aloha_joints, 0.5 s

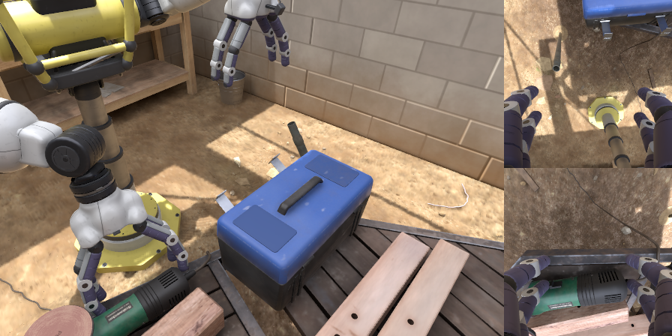R joints 98 29 -107 76 -93 65 149, 940 -258 48, 32 3 -95, 15 99 8, 157, tips 29 -91 235, 29 91 235, -29 99 234, -29 -100 234. L joints 122 36 -104 87 -65 97 -41, 720 297 358, 0 0 -100, 0 -100 0, 202, tips 29 117 235, 29 -117 235, -29 -117 235, -29 117 235. Torso joints 560. Camera 1462 -378 749, -58 53 -62, 67 74 1
[2.132, 0.632, -1.811, 1.519, -1.130, 1.696, -0.710, 1.00, 0.029, 0.117, 0.235, 0.029, -0.117, 0.235, -0.029, -0.117, 0.235, -0.029, 0.117, 0.235, 1.711, 0.502, -1.870, 1.327, -1.624, 1.136, 2.593, 0.78, 0.029, -0.091, 0.235, 0.029, 0.091, 0.235, -0.029, 0.099, 0.234, -0.029, -0.100, 0.234, 0.560]

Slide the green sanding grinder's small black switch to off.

[2.132, 0.632, -1.811, 1.519, -1.130, 1.696, -0.710, 1.00, 0.029, 0.117, 0.235, 0.029, -0.117, 0.235, -0.029, -0.117, 0.235, -0.029, 0.117, 0.235, 1.710, 0.504, -1.870, 1.327, -1.624, 1.135, 2.587, 0.52, 0.029, -0.080, 0.235, 0.029, 0.069, 0.234, -0.029, 0.070, 0.234, -0.029, -0.071, 0.234, 0.560]
